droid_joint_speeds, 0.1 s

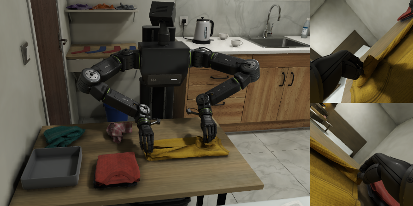R joints 86 43 -121 117 -8 -70 114, 566 -144 800, 56 1 -83, 83 2 56, 0, tips 12 38 102, 15 50 105, 3 48 104, -10 43 103, -23 45 92. L joints 93 43 -123 124 3 -67 110, 529 120 808, 43 -5 -90, -89 11 -44, 0, tips 10 -44 100, 19 -46 105, 2 -48 106, -11 -40 102, -24 -43 92. Torso joints 610. Base. Camera 1551 -306 1489, -89 16 -42, 16 99 2

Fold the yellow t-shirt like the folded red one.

[0.03, 0.09, -0.02, 0.10, 0.03, 0.13, -0.06, 1.00, 0.000, 0.000, 0.000, 0.000, 0.000, 0.000, 0.000, 0.000, 0.000, 0.000, 0.000, 0.000, 0.000, 0.000, 0.000, -0.01, 0.08, -0.04, 0.11, -0.11, 0.04, -0.05, 1.00, 0.000, 0.000, 0.000, 0.000, 0.000, 0.000, 0.000, 0.000, 0.000, 0.000, 0.000, 0.000, 0.000, 0.000, 0.000, 0.000, 0.000, 0.000, 0.00]
